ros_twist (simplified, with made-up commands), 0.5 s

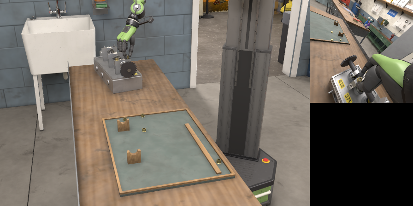R 418 -497 1019, 2 0 -100, 96 -27 2, 8, tips 15 30 124, 17 62 125, 7 45 69, -11 42 62. Base. Camera 1938 240 1562, -84 -33 -43, -36 93 -1

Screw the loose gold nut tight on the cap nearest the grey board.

twist: {linear: {x: 0.000, y: 0.000, z: 0.000}, angular: {x: 0.00, y: 0.00, z: 0.00}}
gripper: {position: 0.000}
thumb: {thumb_x: -0.005, thumb_y: 0.024, thumb_z: -0.001}
index: {index_x: 0.007, index_y: -0.023, index_z: -0.003}
middle: {middle_x: 0.000, middle_y: 0.000, middle_z: 0.000}
ring: {ring_x: 0.000, ring_y: 0.000, ring_z: 0.000}
cmd_vel: {linear: {x: 0.000, y: 0.000}, angular: {z: 0.000}}
